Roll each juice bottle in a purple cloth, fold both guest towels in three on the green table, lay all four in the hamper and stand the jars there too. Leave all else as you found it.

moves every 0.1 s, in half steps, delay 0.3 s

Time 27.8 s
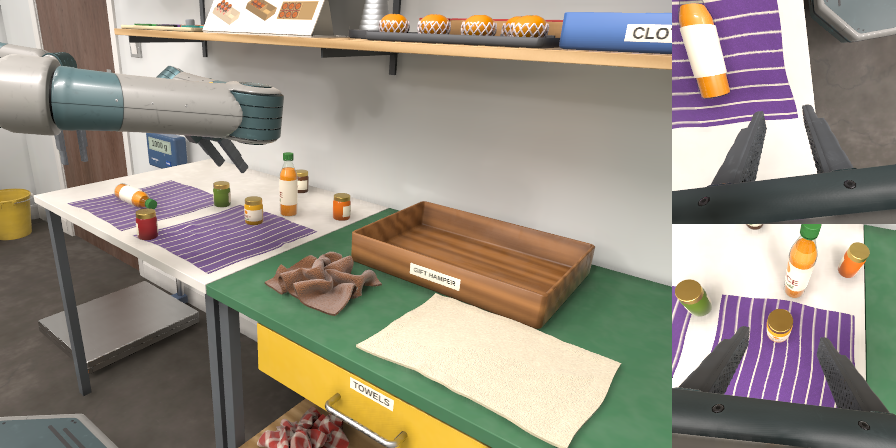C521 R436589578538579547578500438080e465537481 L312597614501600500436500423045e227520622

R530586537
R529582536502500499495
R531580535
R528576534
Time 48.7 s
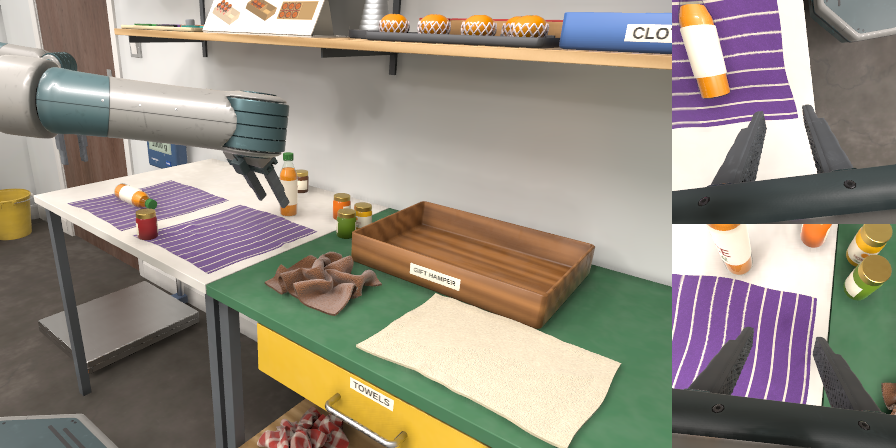C521 R461605565531586540578501438072e470536458 L312597613501600500436500423045e227520622

R371500488486500512500e485496578
R371500488486500512500
R371500488486500512500
R371500488488500511503
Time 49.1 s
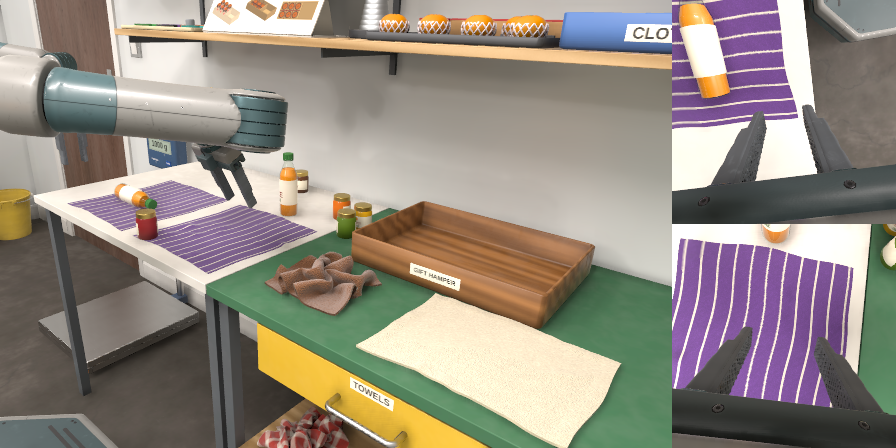C521 R437605563526591533578500438075e468536471 L312597614501600500436500423045e227520622

R372500490488500511500
R371500488488500511500
R371500488488500511500
R371500488488498511500
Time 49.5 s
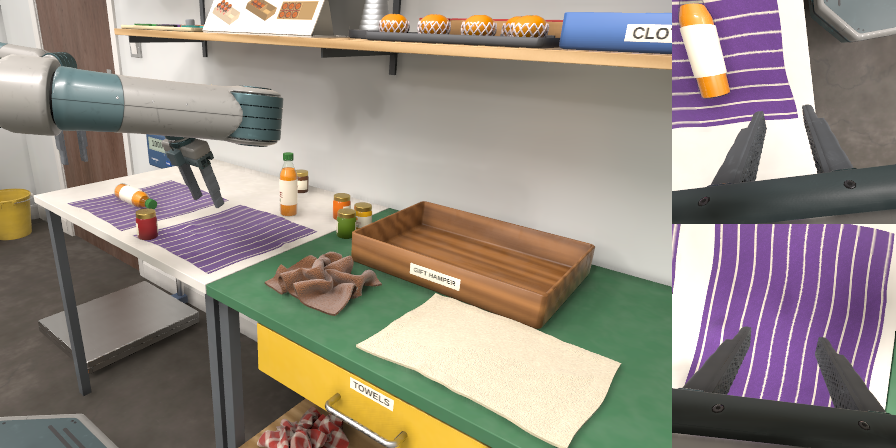C521 R419606561521594527578500438078e465537481 L312597614501600500436500423045e227520622

R371500488488498511500
R379506486488500508500
R388522484
R415528485
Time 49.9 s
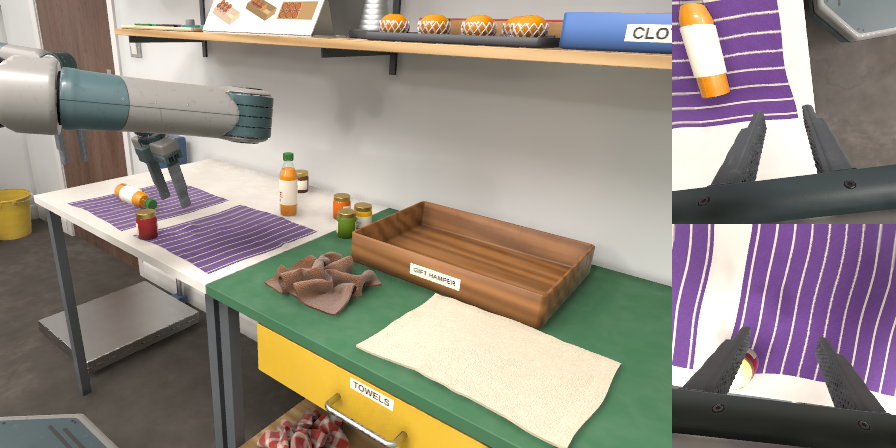C521 R399606560516597521578501438078e459539496 L311597614501600500436500423045e227520622

R449522489
hold
R492502496
hold
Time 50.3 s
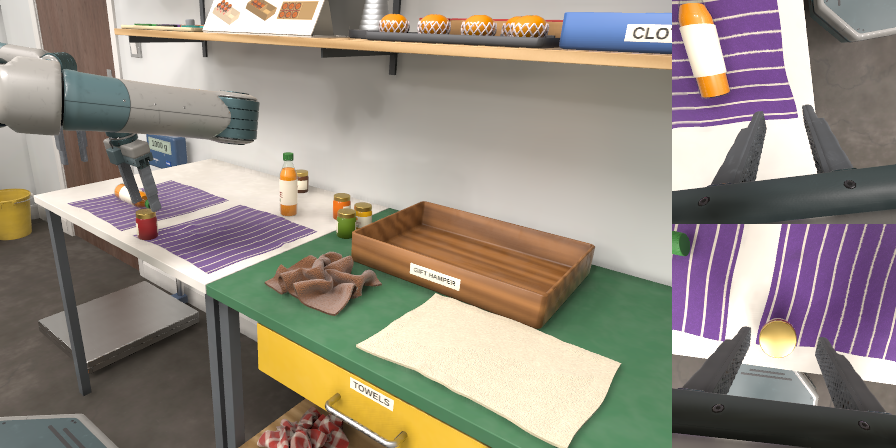C521 R381610558514598517578500438078e449544511 L311597614501600500436500423045e227520622

hold
hold
hold
hold
R502500496
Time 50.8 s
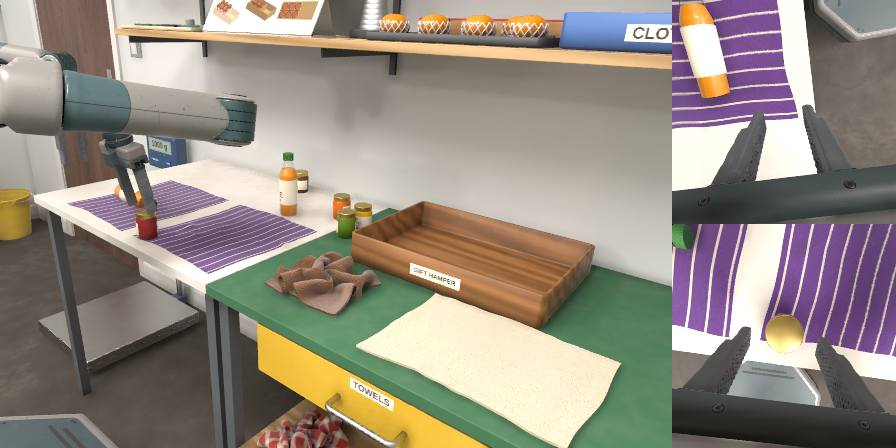C521 R380610558513598517578500438078e448544512 L311597614501600500436500423045e227520622

hold
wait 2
R503520501500500500497
R506544505
R508562509500500500497
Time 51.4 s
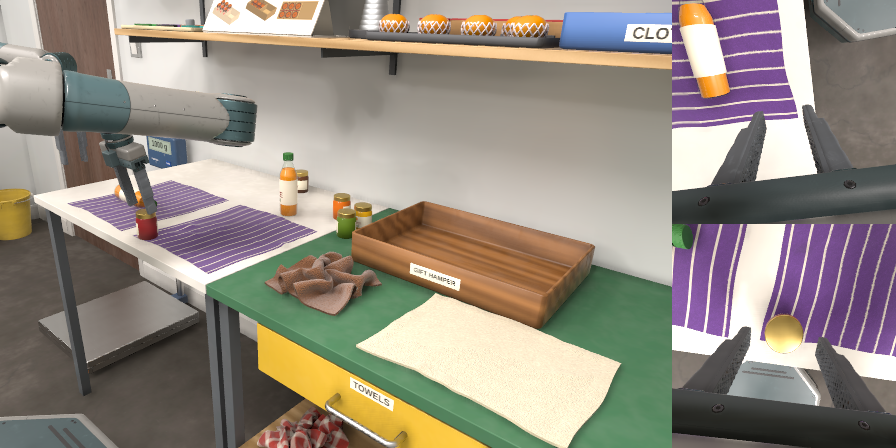C521 R380610558513598517578500438078e448544511 L311597614501600500436500423045e227520622

R511568509
R508560509
R506546505
R504528502
